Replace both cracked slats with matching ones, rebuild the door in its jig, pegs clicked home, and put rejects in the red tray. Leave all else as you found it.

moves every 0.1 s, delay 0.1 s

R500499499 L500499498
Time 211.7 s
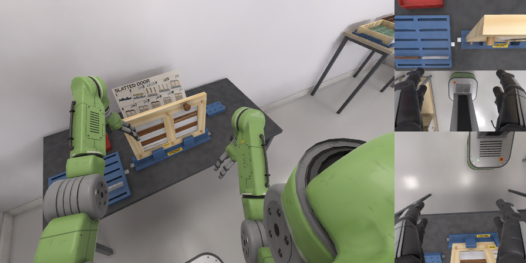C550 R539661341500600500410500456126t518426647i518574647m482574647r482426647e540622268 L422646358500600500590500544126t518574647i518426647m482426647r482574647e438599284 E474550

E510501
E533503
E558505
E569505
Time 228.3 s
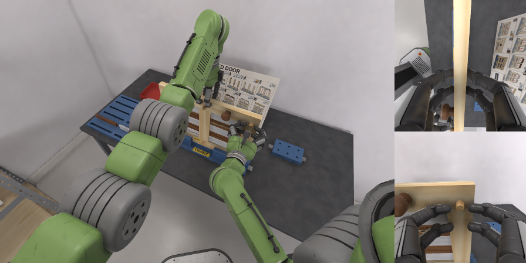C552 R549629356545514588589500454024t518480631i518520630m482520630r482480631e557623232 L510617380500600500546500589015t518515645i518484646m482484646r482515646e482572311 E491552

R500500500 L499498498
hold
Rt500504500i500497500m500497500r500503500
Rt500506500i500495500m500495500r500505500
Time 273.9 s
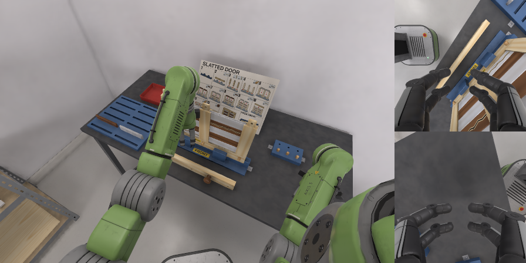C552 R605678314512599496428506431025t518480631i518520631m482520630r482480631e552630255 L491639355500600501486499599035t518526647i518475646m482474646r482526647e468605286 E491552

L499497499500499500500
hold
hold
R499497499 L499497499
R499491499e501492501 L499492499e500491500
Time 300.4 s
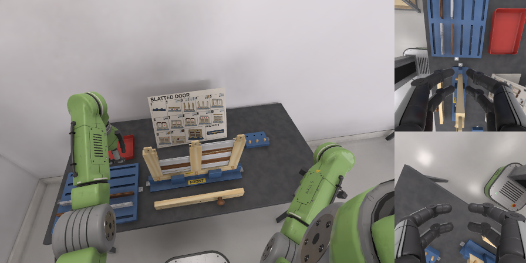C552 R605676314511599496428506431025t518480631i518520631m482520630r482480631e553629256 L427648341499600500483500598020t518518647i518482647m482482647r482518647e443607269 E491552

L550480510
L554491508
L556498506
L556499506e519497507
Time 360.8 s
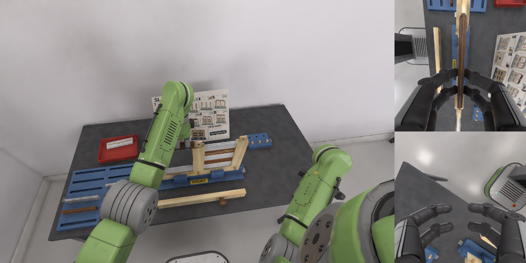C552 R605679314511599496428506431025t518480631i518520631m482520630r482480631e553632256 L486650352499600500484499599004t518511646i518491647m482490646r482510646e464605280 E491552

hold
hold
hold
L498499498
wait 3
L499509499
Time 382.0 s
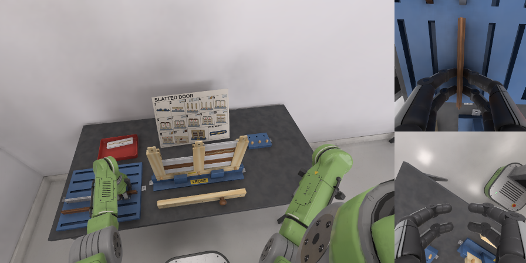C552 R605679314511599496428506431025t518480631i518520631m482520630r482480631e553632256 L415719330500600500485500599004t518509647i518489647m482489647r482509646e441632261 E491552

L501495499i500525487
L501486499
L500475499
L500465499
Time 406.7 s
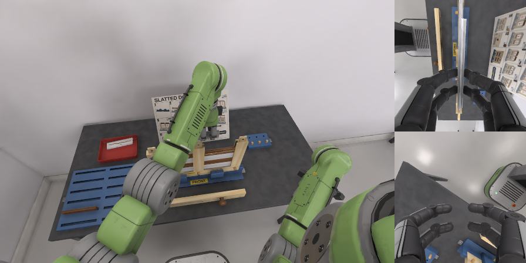C552 R605680314511599496428506431025t518480631i518520631m482520630r482480631e553634256 L506637355500600501486499599004t518510646i518490646m482490646r482510646e477597288 E491552

L444500490
L444500490
L443499491499501501500
L443499490
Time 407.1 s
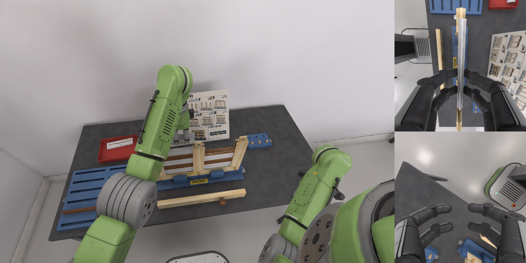C552 R605680314511599496428506431025t518480631i518520631m482520630r482480631e553634256 L483637352500600501486499599004t518510646i518490646m482490646r482510646e465599281 E491552

L443500490
L443500490500501502500
L443500491
L443499490
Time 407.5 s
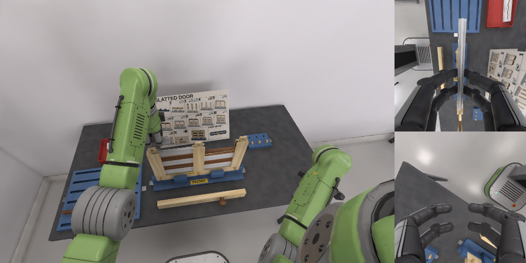C552 R605680314511599496428506431025t518480631i518520631m482520630r482480631e553634256 L460637348499600501488499599004t518510646i518490646m482490646r482510646e455599275 E491552

L444502490e481505494
L445507489499501501500e482510494
Re500498500 L450518488
L457529487
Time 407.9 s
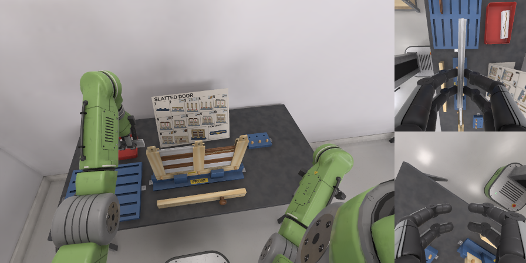C552 R605678314511599496428506431025t518480631i518520631m482520630r482480631e553634256 L437637344499600501489499599004t518510646i518490646m482490646r482510646e447599272 E491552

L468540486
L478548487500499500500
L485551487
L488553487
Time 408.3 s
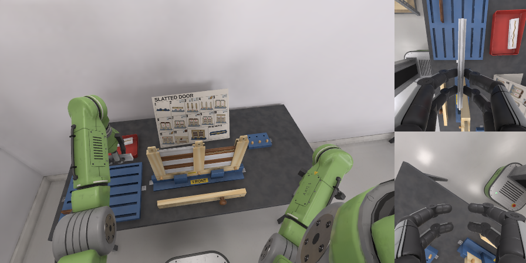C552 R605679314511599496428506431025t518480631i518520631m482520630r482480631e553633256 L425656339499600500488500599004t518510646i518490646m482490646r482510646e443610267 E491552

L489553488
L490553488501499501500
L489553488
L489553487500499500500
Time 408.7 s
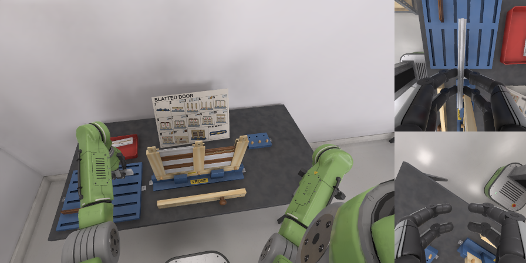C552 R605679314511599496428506431025t518480631i518520631m482520630r482480631e553633256 L420678334499600500487500599004t518510646i518490646m482490646r482510646e443622262 E491552

L489551488
L491550489
L493546492
L496541495
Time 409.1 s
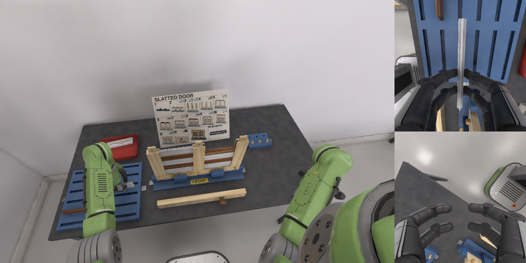C552 R605679314511599496428506431025t518480631i518520631m482520630r482480631e553633256 L416700330499600499487501599004t518510646i518490646m482490646r482510646e442630258 E491552

L498532498
L500524499
L500515499
L501507499
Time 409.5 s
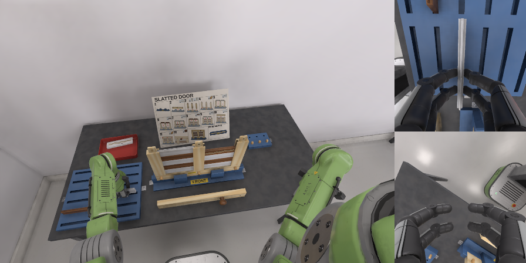C552 R605679314511599496428506431025t518480631i518520631m482520630r482480631e553633256 L415713329499600499487501599004t518510646i518490646m482490646r482510646e442633259 E491552

L500501499501499500500
L500499499
hold
L500500500
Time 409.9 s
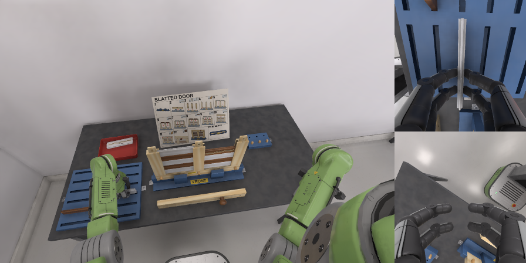C552 R605679314511599496428506431025t518480631i518520631m482520630r482480631e553633256 L415714329499600500486500599004t518510646i518490646m482490646r482510646e442634259 E491552

L500502500
L501505500500499501500
L501508499
L500507499
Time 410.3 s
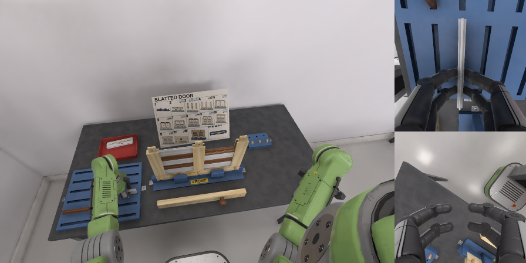C552 R605679314511599496428506431025t518480631i518520631m482520630r482480631e553633256 L415716329498600500485500599004t518510646i518490646m482490646r482510646e442634259 E491552

hold
hold
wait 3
L501499500
hold
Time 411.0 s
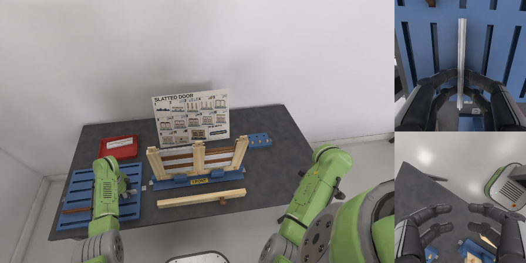C552 R605679314511599496428506431025t518480631i518520631m482520630r482480631e553633256 L415718329498600500485500599004t518510646i518490646m482490646r482510646e442634259 E491552

hold
L500500499
hold
L500499499
L500496499
L500493499
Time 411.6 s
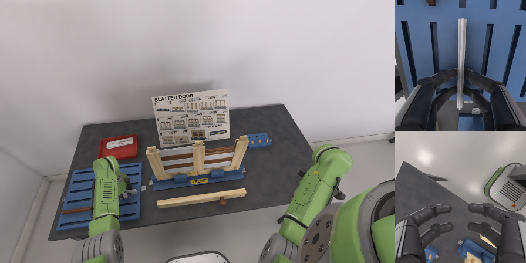C552 R605679314511599496428506431025t518480631i518520631m482520630r482480631e553633256 L415717329498600500485500599004t518510646i518490646m482490646r482510646e442634259 E491552

L500492499
L500493499
L500495499
hold
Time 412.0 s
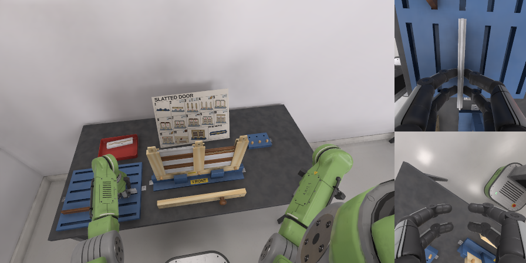C552 R605679314511599496428506431025t518480631i518520631m482520630r482480631e553633256 L415715329498600500485499599004t518510646i518490646m482490646r482510646e442634259 E491552

hold
hold
L499502499500501499500m500522490
L499504499
L499507499
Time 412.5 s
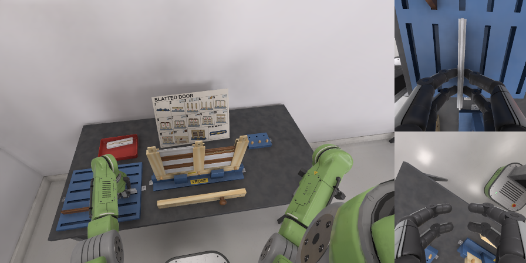C552 R605679314511599496428506431025t518480631i518520631m482520630r482480631e553633256 L415715329499600500486500599004t518510646i518490646m482490647r482510646e442634259 E491552

L500508500
L500506499
L500502499
hold
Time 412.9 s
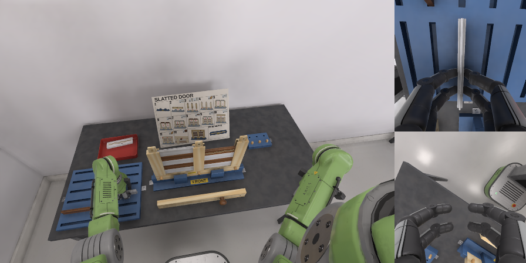C552 R605679314511599496428506431025t518480631i518520631m482520630r482480631e553633256 L415718329499600500486500599004t518510646i518490646m482490647r482510646e441634260 E491552

hold
L500502499
L500505499t500489495i500516492m500517492r500483492
L500504499t500496499i500506498m500506498r500494498
Lt500501500i500499500m500499500r500501500
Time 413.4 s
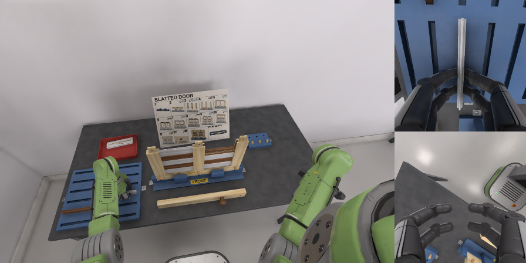C552 R605679314511599496428506431025t518480631i518520631m482520630r482480631e553633256 L415719329499600500486500599004t518511646i518490646m482490647r482511646e441635260 E491552

Lt500501500i500499500m500499500r500501500
Lt500502500i500498500m500498500r500502500
Lt500502500i500498500m500498500r500502500
Lt500505500i500494500m500494500r500505500
Li500495500
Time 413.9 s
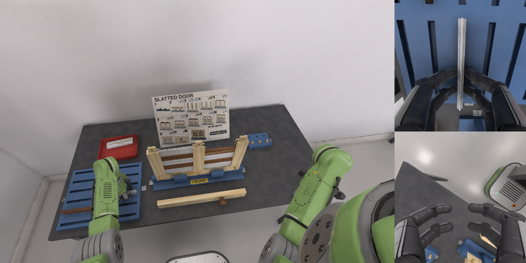C552 R605679314511599496428506431025t518480631i518520631m482520630r482480631e553633256 L415720329499600500486500599010t518514646i518487647m482487647r482514647e441635260 E491552

hold
Li500498500
hold
hold
L500490500
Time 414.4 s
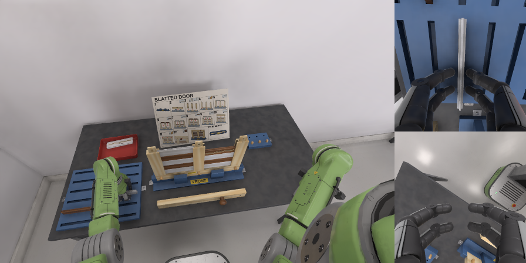C552 R605679314511599496428506431025t518480631i518520631m482520630r482480631e553633256 L415719329499600500486500599019t518518646i518482647m482482647r482518647e441635260 E491552

L500479500
L501467500
L503458501
L507452506
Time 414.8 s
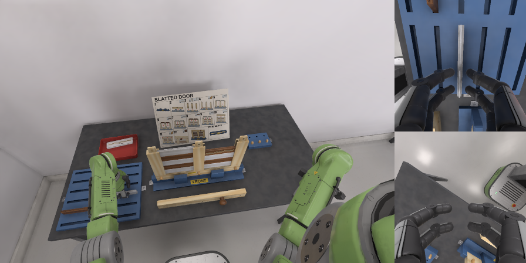C552 R605679314511599496428506431025t518480631i518520631m482520630r482480631e553633256 L415709330499600501486499599019t518518646i518482647m482482647r482518647e442634258 E491552

L512449510
L515447513499501499500
L516447513499502499500
Re500501500 L516447513e501477514
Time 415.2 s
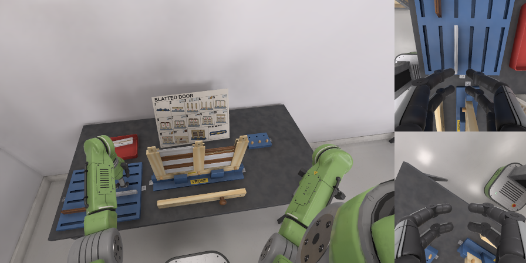C552 R605679314511599496428506431025t518480631i518520631m482520630r482480631e553633256 L420688334499600501487499599019t518518646i518482647m482482647r482518647e443629259 E491552

Re500502500 L516446513e501474515
L515446514500501500500
L516447514
L518448513499502499500
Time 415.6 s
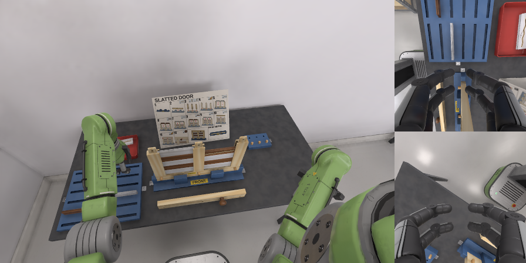C552 R605680314511599496428506431025t518480631i518520631m482520630r482480631e553635256 L427667340499600501488499599019t518518646i518482647m482482647r482518647e444620265 E491552

L520449513
L528455513
L537463512
L547475511
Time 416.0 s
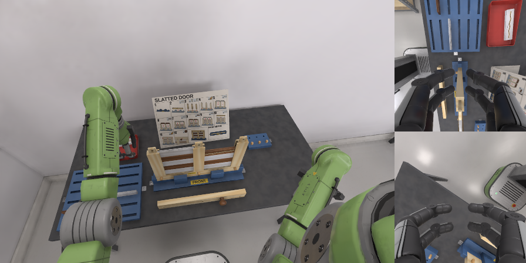C552 R605680314511599496428506431025t518480631i518520631m482520630r482480631e553635256 L437647346499600500490500599019t518518646i518482647m482482647r482518647e446608272 E491552

L552486509
L555494507500499500500
L556498506
L555500506500499499500
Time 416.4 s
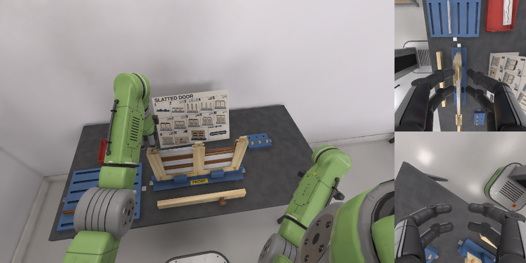C552 R605680314511599496428506431025t518480631i518520631m482520630r482480631e553635256 L460641350499600500489500599019t518518646i518482647m482482647r482518647e453603277 E491552

L555500506
L555500506501499499500
L555500506501499499500
L555500505
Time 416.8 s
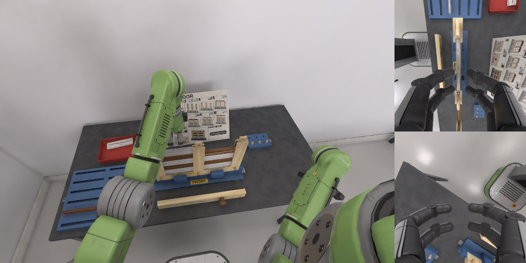C552 R605680314511599496428506431025t518480631i518520631m482520630r482480631e553635256 L483642353499600500487500599019t518518646i518482647m482482647r482518647e463603282 E491552

L555500505501499499500
L555500506
L555500506501499499500
L555500506
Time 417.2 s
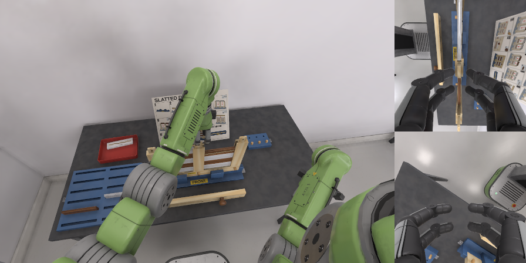C552 R605680314511599496428506431025t518480631i518520631m482520630r482480631e553635256 L507642356499600500486500599019t518518646i518482647m482482647r482518647e474602289 E491552

L553502506501499499500
L545511505
L535523504501499499500
L518536502
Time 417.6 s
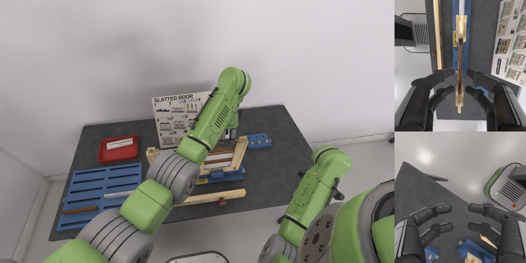C552 R605680314511599496428506431025t518480631i518520631m482520630r482480631e552635256 L528646359498600499485501599019t518518646i518482647m482482647r482518647e487598294 E491552

L505543500
L498542499
L497535500
L497527500
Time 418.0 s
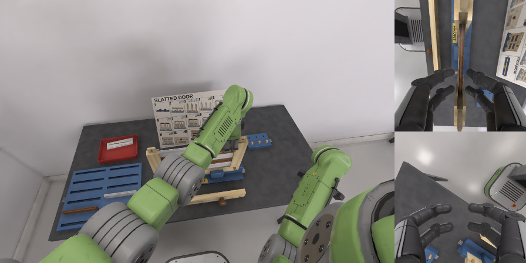C552 R605680314511599496428506431025t518480631i518520631m482520630r482480631e552635256 L532662359499600499485500599019t518518646i518482647m482482647r482518647e490602295 E491552

L498520499
L499511499
hold
hold
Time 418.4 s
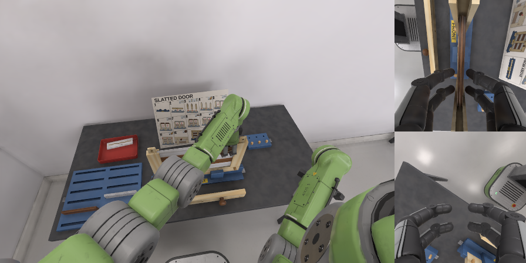C552 R605680314511599496428506431025t518480631i518520631m482520630r482480631e552635256 L532669359499600500485500599019t518518646i518482647m482482647r482518647e489605294 E491552

hold
hold
L498499499
L497499498
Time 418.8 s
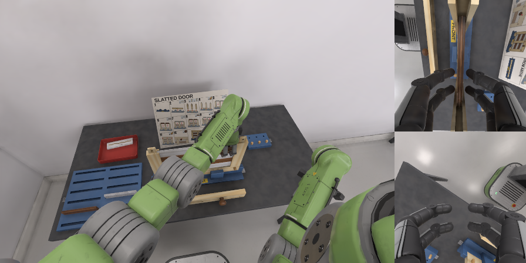C552 R605680314511599496428506431025t518480631i518520631m482520630r482480631e553635256 L532670359499600500485500599019t518518646i518482647m482482647r482518647e489605294 E491552

hold
hold
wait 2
Lt500495500i500505500m500506499r500495500
hold
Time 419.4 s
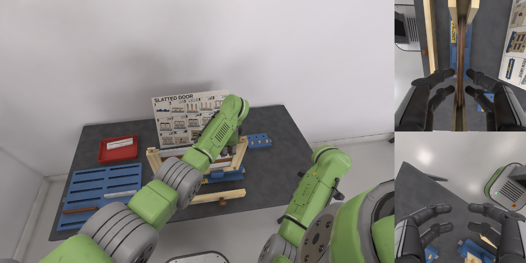C552 R605680314511599496428506431025t518480631i518520631m482520630r482480631e552635256 L531670359499600500485500599019t518518646i518482647m482482647r482518647e489605294 E491552

Lt500495500i500505500m500506500r500495500
Lt500495500i500505500m500505500r500495500
Lt500495500i500505500m500505500r500495500
Lt500501500i500505500m500501500r500494500
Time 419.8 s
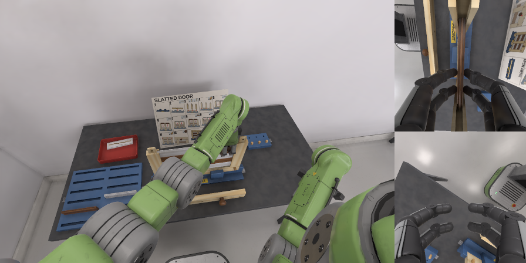C552 R605680314511599496428506431025t518480631i518520631m482520630r482480631e552635256 L531670359499600500485500599008t518512647i518487647m482488647r482513647e489605294 E491552

Lt500496498i500506497m500507497r500494497
Lt500490495i500514493m500516493r500486493
Lt500484492i500521488m500523488r500478488
Lt500484492i500522489m500523488r500478488
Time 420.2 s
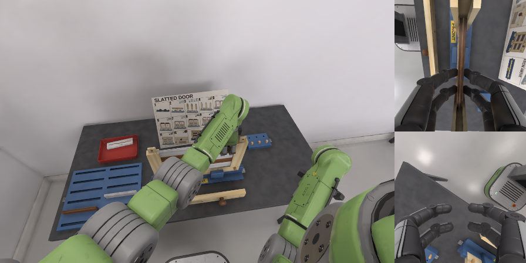C552 R605680314511599496428506431025t518480631i518520631m482520630r482480631e552635256 L531670359499600500485500599005t518511646i518489646m482489647r482511647e489605294 E491552

Li500521489
Lt500485493
L499494499
L499485499
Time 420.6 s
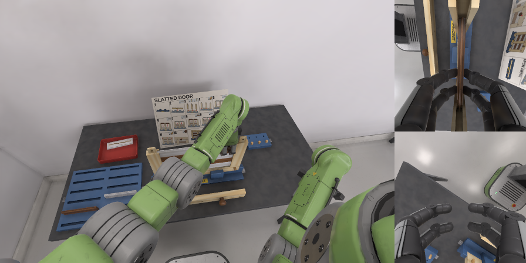C552 R605680314511599496428506431025t518480631i518520631m482520630r482480631e552635256 L531669359499600500485500599004t518510646i518490646m482490646r482510646e489605294 E491552

L499473499
L499463498
L499456498
L499453498
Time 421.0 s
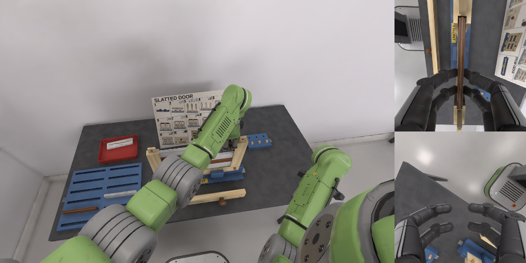C552 R605680314511599496428506431025t518480631i518520631m482520630r482480631e552635256 L531657359500600501485499599004t518510646i518490646m482490646r482510646e489603294 E491552

L495455499
L488460499499500500500
L473472500
L456487501
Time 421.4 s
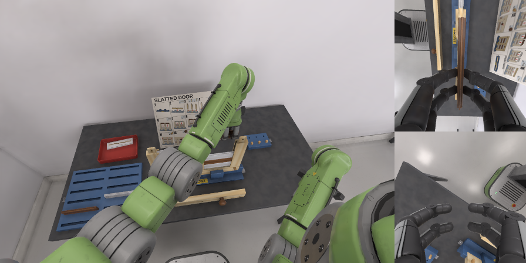C552 R605680314511599496428506431025t518480631i518520631m482520630r482480631e552635256 L528640359500600501485500599004t518510646i518490646m482490646r482510646e488596295 E491552

L445499501499501499500
L442502501
L442502501
L442502501498500500500
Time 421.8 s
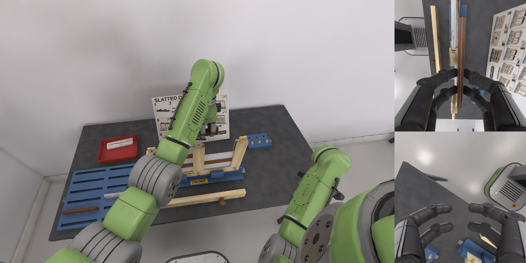C552 R605680314511599496428506431025t518480631i518520631m482520630r482480631e553635256 L506639360502600500485500599004t518510646i518490646m482490646r482510646e477600293 E491552

L442502502
L442502502499501500500
L443503502
L443504502
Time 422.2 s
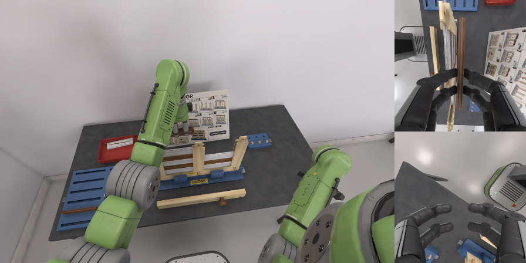C552 R605680314511599496428506431025t518480631i518520631m482520630r482480631e553635256 L482640362503600499486501599004t518510646i518490646m482490646r482510646e465601291 E491552

L444508503500499500500
L446515505502498501500
L449522507503497502500
L453529509505497502500
